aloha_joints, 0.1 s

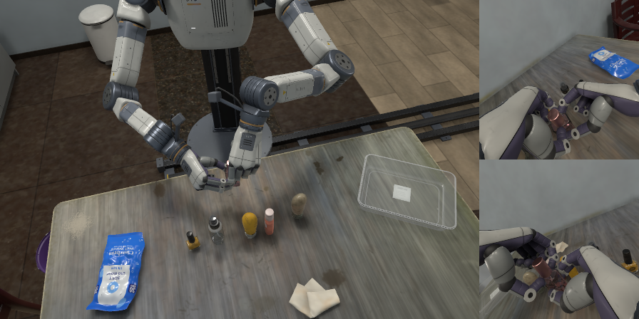R joints 45 17 -44 83 -117 38 -127, 654 67 144, -5 91 -42, 100 6 0, 15, tips 15 29 124, 23 59 125, 9 59 125, -10 43 56, -22 42 51. L joints 65 28 -54 90 50 -76 49, 653 70 165, -3 -26 -97, -99 11 0, 9, tips 17 -28 107, 18 -62 108, 6 -43 75, -10 -40 66, -21 -39 60. Torso joints 577. Base. Camera 1157 131 888, -60 -5 -80, 0 100 -6
[1.137, 0.485, -0.949, 1.579, 0.877, -1.321, 0.847, 0.10, 0.017, -0.028, 0.107, 0.018, -0.062, 0.108, 0.006, -0.043, 0.075, -0.010, -0.040, 0.066, -0.021, -0.039, 0.060, 0.789, 0.298, -0.761, 1.445, -2.049, 0.671, -2.212, 0.16, 0.015, 0.029, 0.124, 0.023, 0.059, 0.125, 0.009, 0.059, 0.125, -0.010, 0.043, 0.056, -0.022, 0.042, 0.051, 0.577, 0.000, 0.000, 0.000]

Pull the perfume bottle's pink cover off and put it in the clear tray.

[1.137, 0.486, -0.950, 1.580, 0.877, -1.321, 0.847, 0.07, 0.017, -0.032, 0.105, 0.018, -0.059, 0.106, 0.006, -0.043, 0.073, -0.010, -0.040, 0.065, -0.021, -0.040, 0.059, 0.789, 0.298, -0.760, 1.446, -2.049, 0.671, -2.212, 0.01, 0.019, 0.058, 0.113, 0.021, 0.047, 0.120, 0.005, 0.042, 0.117, -0.010, 0.043, 0.056, -0.021, 0.041, 0.051, 0.577, 0.000, 0.000, 0.000]
